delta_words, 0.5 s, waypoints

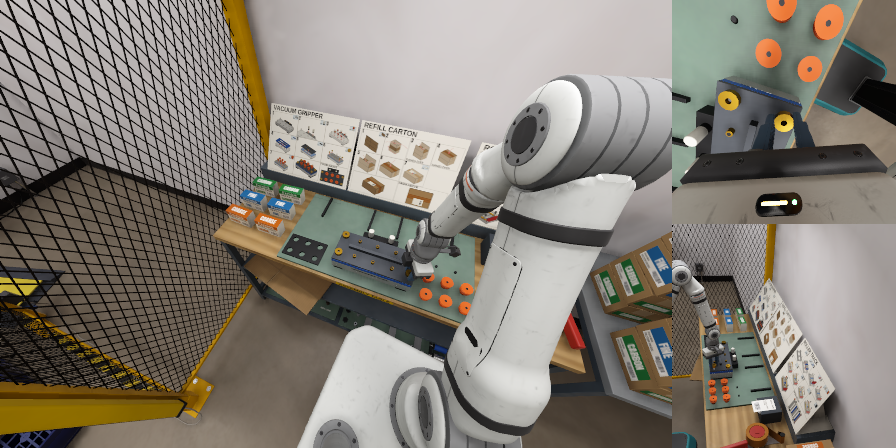R 245 682 331, 0 100 0, 4 0 -100, 25. Base. Camera 1574, 0 79 62, 100 0 0

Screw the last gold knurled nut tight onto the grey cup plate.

R right 1 down 12 cw 22 tipright 1 close 24 B500500500
